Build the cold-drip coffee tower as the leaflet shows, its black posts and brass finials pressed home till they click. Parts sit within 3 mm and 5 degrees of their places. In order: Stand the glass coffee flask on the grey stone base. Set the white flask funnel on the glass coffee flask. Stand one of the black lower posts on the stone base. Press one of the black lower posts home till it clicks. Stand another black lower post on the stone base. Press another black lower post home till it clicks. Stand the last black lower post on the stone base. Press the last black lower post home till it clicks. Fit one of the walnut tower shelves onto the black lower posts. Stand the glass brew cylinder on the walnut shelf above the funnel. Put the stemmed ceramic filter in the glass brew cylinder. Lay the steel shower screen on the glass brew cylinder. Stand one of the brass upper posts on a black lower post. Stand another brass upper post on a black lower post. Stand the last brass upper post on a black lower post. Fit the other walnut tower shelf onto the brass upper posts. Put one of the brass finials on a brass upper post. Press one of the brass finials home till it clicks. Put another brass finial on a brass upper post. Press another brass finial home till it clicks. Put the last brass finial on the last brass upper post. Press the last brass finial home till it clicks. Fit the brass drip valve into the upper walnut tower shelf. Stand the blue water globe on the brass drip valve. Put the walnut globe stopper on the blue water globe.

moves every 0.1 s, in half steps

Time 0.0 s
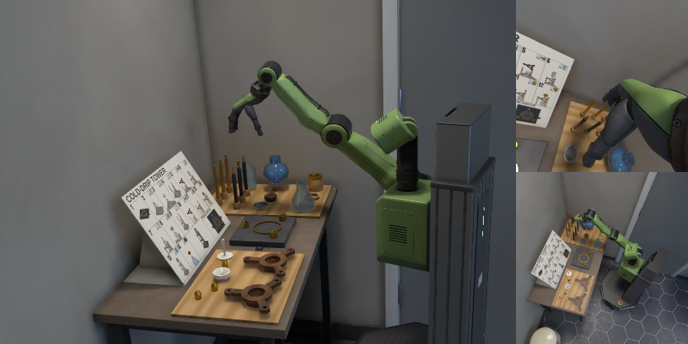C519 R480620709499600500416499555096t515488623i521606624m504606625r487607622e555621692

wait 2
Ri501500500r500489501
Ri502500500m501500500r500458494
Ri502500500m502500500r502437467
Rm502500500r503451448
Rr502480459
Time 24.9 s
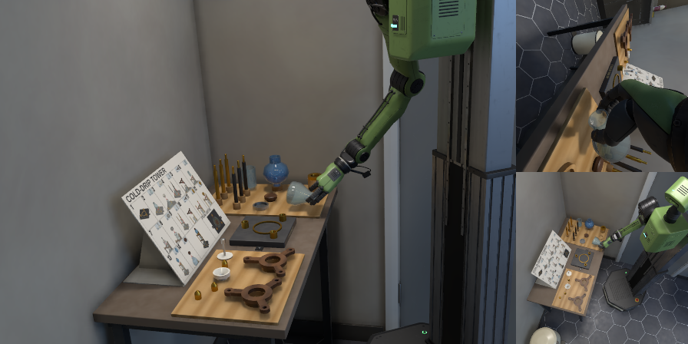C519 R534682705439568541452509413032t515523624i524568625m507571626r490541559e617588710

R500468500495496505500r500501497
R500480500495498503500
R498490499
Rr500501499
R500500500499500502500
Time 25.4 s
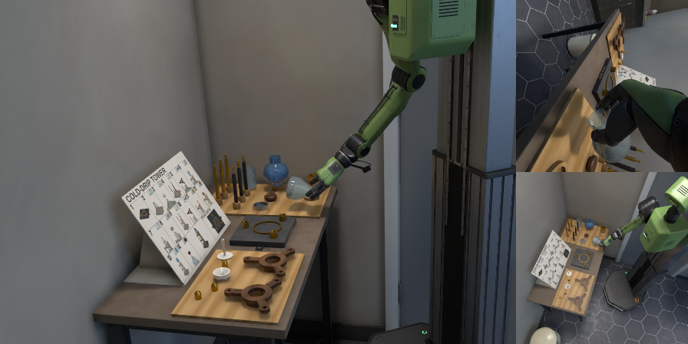C519 R534678705437568538453505412032t515523624i524568625m507571626r490542556e619585714

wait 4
R498502499
hold
R498500499
hold
hold
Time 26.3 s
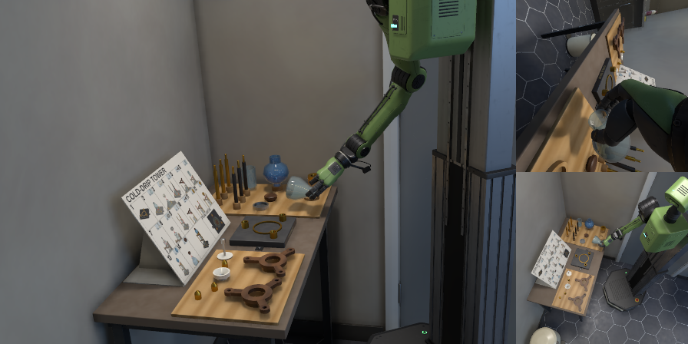C519 R534678705436568537453505412032t515523624i524568625m507571626r490543556e619585714

hold
R493498496496504499500
R486494492490508499500
R477490486484512500500
R472488482480516499500
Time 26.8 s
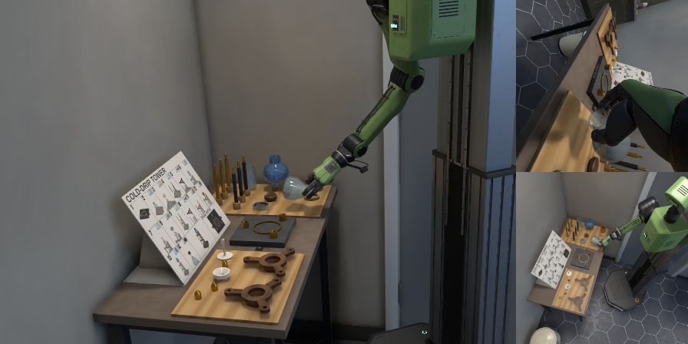C519 R531677703440572535447497415032t515523624i524568625m507571626r490543556e618585714

R466486479476518498500
R464484478472520497500
R463482478470522496500t504530490r500501500
R461482477470522496500
R461482475472520497500
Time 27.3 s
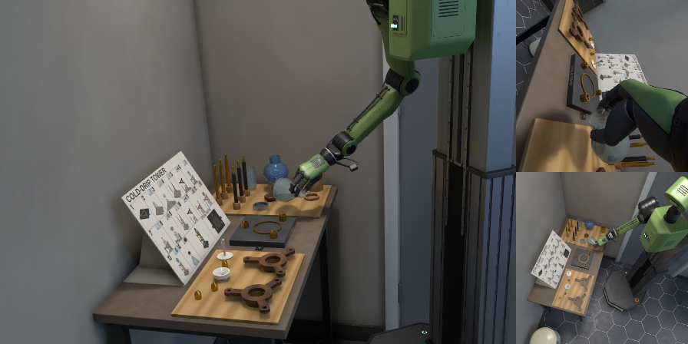C519 R521673697449583524432478430032t517523624i524569625m507571625r490543556e614587713

R463484478472520497500
R463484476470520496500
R463482476470520496500
R463482478471520494500
R464484478471520494500t501531490
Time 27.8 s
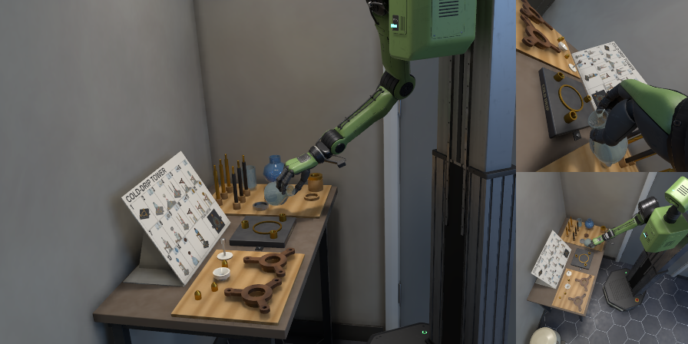C519 R512668690457590509419465453032t518522624i524569625m507570625r490543556e609589711

R465484476470520496500
R465484476470520496500
R467486477472520495500
R467486477472520495500
R469486477471520494500
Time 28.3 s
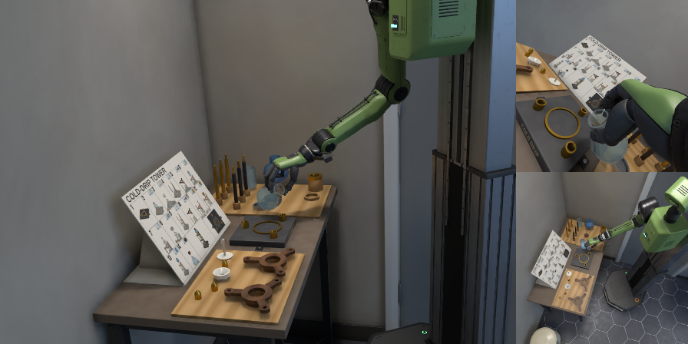C519 R503664682461592490410460481032t517522624i524568625m507570625r490543556e604592708

R471486478471520494500t500531490i498484495
R473486478471520494500
R475488479471520494500
R477490479471520494500
R478492480471520494500
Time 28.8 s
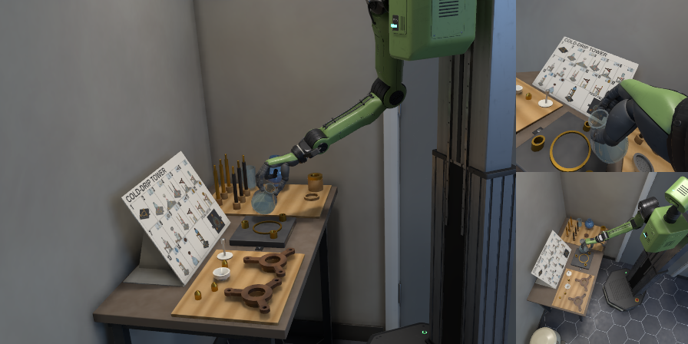C519 R496661676463589471407465510032t516522624i524568625m507570625r490543556e600594704

R482494481471520494500
R486496482471518494500
R490498483471518492500
R492500485471520492500
R491502487471520492500
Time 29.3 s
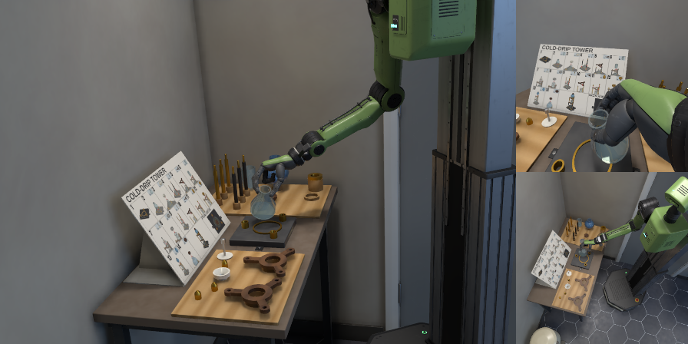C519 R493660670463580453409478535032t516522624i524568625m507571625r490543556e598596700

R493504488471518494500
R497506489471518494500
R498508491471520492500
R501510496471518492500
R501510498475516493500
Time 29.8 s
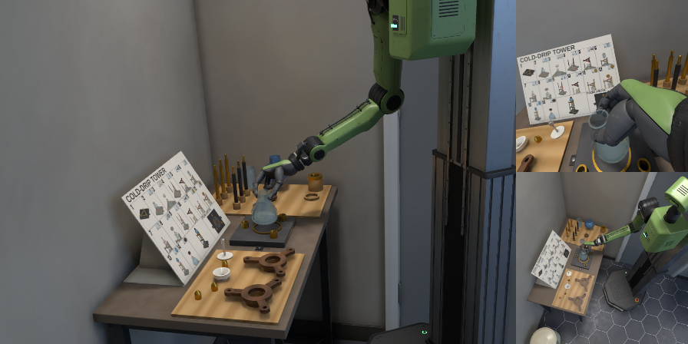C519 R492662668458568439416497554032t515523624i524568625m507571625r490543556e596597697

R502510501481514495500
R502508501485512496500
R502506501488508497500
R500502500494504498500
R500500500498502499500
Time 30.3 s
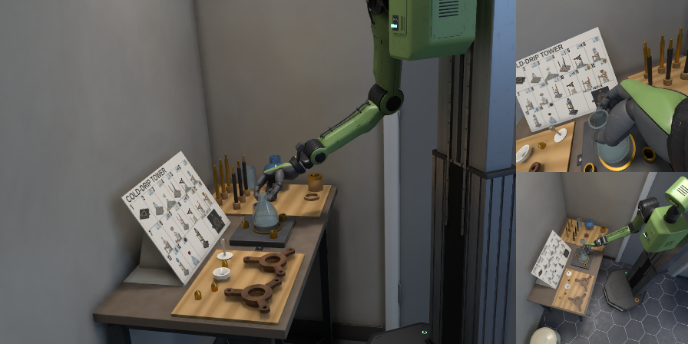C519 R492664667455562435421506561032t515523624i524568625m507571625r490543556e596598696

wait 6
R502498501
hold
R502498499
hold
hold
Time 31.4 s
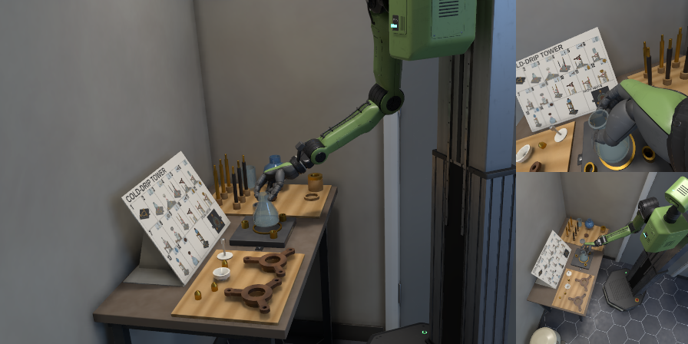C519 R493664667455562435421506561032t515523624i524568625m507571625r490543556e596597696

R502504501502500501500
R502510499504498499500
R502516499
R502520501
R501520502
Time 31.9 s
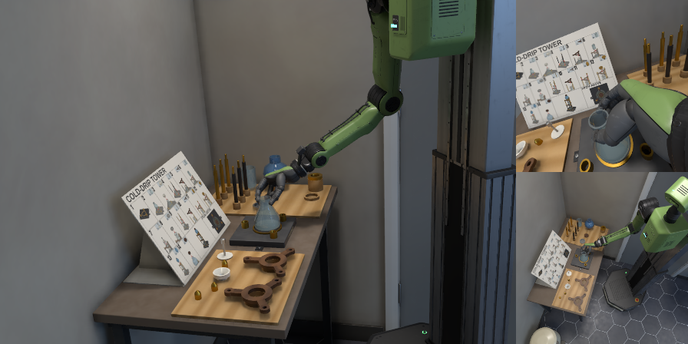C519 R493668667456563436420505560032t515523624i524568625m507571625r490543556e595598694

R500516500
R500508500t503530490
hold
hold
hold
Rt502516496i499492498m499491497
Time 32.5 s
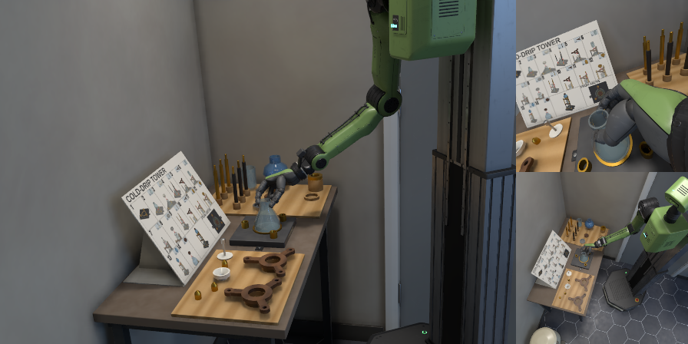C519 R493669667456563436420505560032t515522624i524568625m507571625r490543556e594598693

R500500500t499500500i500499500m500499500
Rt500499500i500502500m500502500
Rt500498500i500503500m500503500
Rt500497500i500504500m500504500
Rt500494500i500508500m500507500r500499502
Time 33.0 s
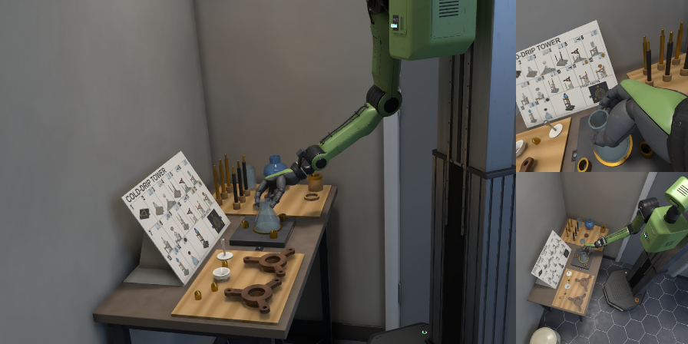C519 R493669667456563436420505560041t515518624i524573625m506575626r490543556e594598693

Rt500490500i500512500m500509500r500499505
Rt500493500r500499505
Rr500499505
Rr500499505
Rr500498504
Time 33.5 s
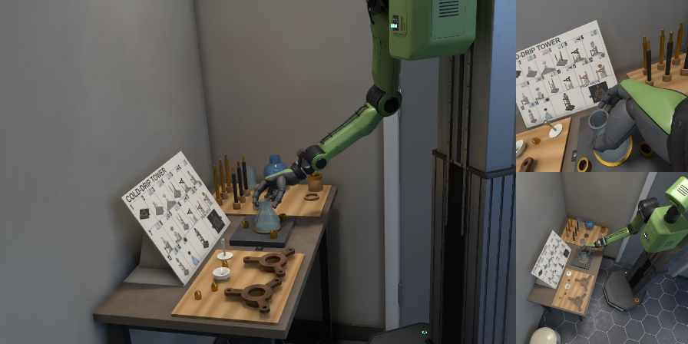C519 R493669667456563436420505560058t515510624i524583625m506583626r490541564e594598693

Rr500499503
hold
hold
R500490500
R500470500
R499458498504496499500
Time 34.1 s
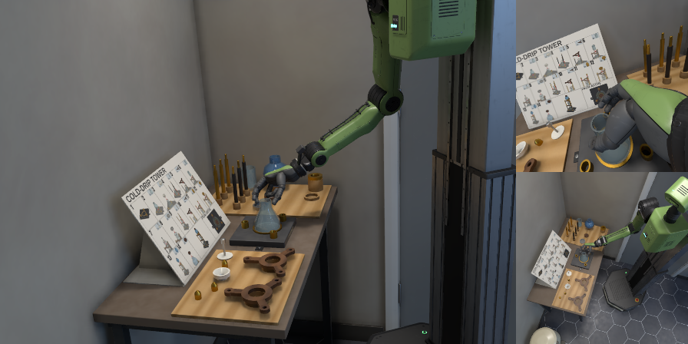C519 R493665667456564436420505560058t515510624i524584625m506583626r490540566e595598695

R495458497513494497500
R491466494522490494500
R490474491529488491500
R490478489532486490500
R493476488532484488500
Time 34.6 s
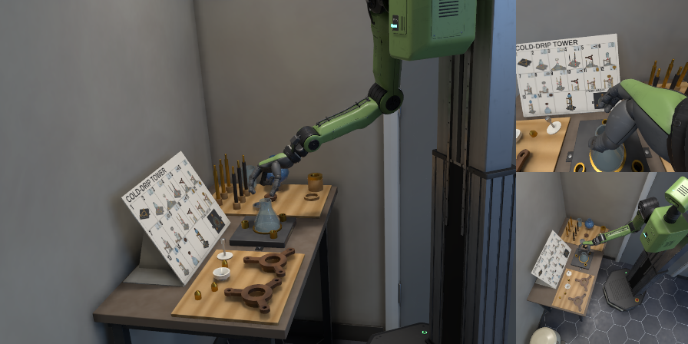C519 R491658666468581450414498551058t515510624i524584625m506583626r490540566e596597697

R493474486530484487500
R492474485530482489500
R488474482530480489500
R485472479528480489500
R481468476528478489500
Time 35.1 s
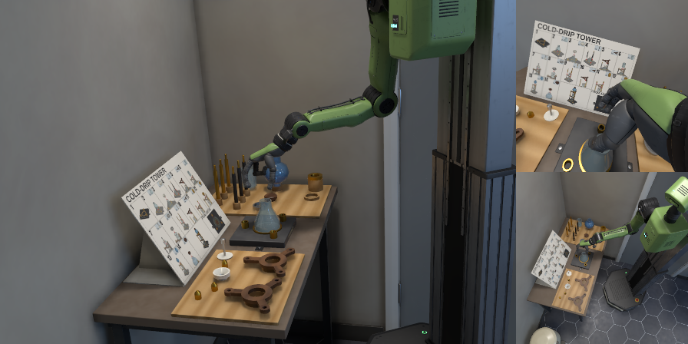C519 R489651663485594470406496534058t515510624i524584625m506583626r490540566e590598693

R479464472525476490500
R476462467523474492500
R474458464523472492500
R475458462520472493500
R473458462518472496500
